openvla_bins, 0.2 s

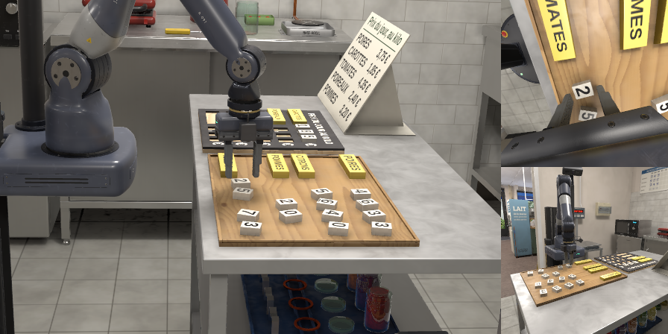R -17 9 1722, -4 95 31, 97 -4 22, 46. Base. Camera 594, 4 -95 -31

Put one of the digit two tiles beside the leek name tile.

126 133 131 128 131 129 106 128 128 128
